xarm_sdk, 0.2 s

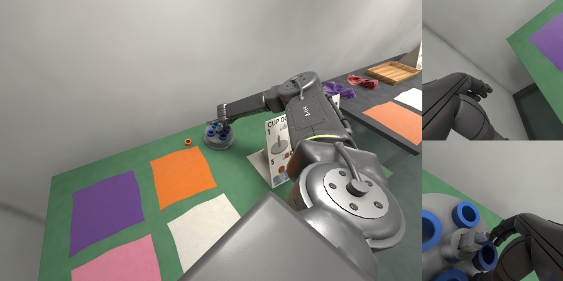R 533 -512 928, -11 -17 -98, 75 -67 3, 49, tips 13 8 105, 20 69 105, 5 70 105, -9 34 53, -18 33 48. L 369 432 1050, 0 0 -100, -100 0 0, 81, tips 13 10 103, 18 -89 104, 3 -90 105, -11 -90 102, -24 -88 86. Base. Head -40 48. Camera 113 -50 1516, 51 -43 -74, -64 -77 0
right.set_servo_cartesian([533.4, -512.2, 928.0, 178.2, 11.7, 47.9])
right.set_gripper_position(516)
right.move_thumb(12.5, 8.1, 104.6)
right.move_index(20.1, 69.5, 105.3)
right.move_middle(5.1, 69.6, 105.1)
right.move_ring(-8.7, 34.0, 52.7)
right.move_little(-17.9, 33.0, 47.7)
left.set_servo_cartesian([369.0, 432.3, 1050.0, 179.9, -0.1, -90.0])
left.set_gripper_position(850)
left.move_thumb(12.6, 10.3, 103.3)
left.move_index(17.7, -89.0, 104.3)
left.move_middle(3.4, -89.5, 105.2)
left.move_ring(-10.6, -90.1, 102.1)
left.move_little(-23.7, -87.9, 85.7)
base.move(0.0, 0.0, 0.0)
head.move(-39.9, 48.1)

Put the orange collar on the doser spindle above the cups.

right.set_servo_cartesian([533.3, -512.1, 928.2, 178.2, 11.7, 47.9])
right.set_gripper_position(506)
right.move_thumb(12.5, 9.1, 104.6)
right.move_middle(5.0, 69.8, 105.1)
right.move_ring(-8.7, 34.1, 55.6)
right.move_little(-18.2, 33.2, 49.8)
left.set_servo_cartesian([368.9, 432.4, 1050.0, 179.9, -0.1, -90.0])
base.move(0.0, 0.1, 0.0)
